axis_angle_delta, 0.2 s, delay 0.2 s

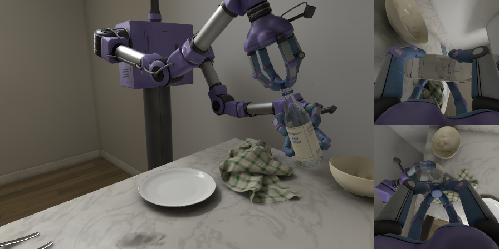R 774 -12 1180, 26 29 -92, -39 -84 -38, 25, tips 0 -22 178, 23 0 177, 0 22 177, -22 0 177. L 814 49 1014, 62 -76 -18, 42 13 90, 86, tips 0 54 177, 52 3 178, -3 -52 177, -53 -6 178. Camera 1179 -618 1247, -79 55 -26, 57 82 -2

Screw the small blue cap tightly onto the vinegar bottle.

right position: 0.1 0.2 -0.8; rotation: -0.88 0.41 -0.24 0.1; gripper: 1.0; thumb: -0.1 1.3 -0.7; index: -1.9 0.0 -1.0; middle: 0.0 -1.8 -0.9; ring: 1.9 -0.1 -1.0
left position: 0.0 -0.1 0.4; rotation: -0.14 -0.99 -0.08 0.4; gripper: 7.1; thumb: -0.2 -2.0 -0.6; index: -2.8 -2.1 -1.2; middle: 2.2 2.9 -1.2; ring: 3.0 2.3 -1.2
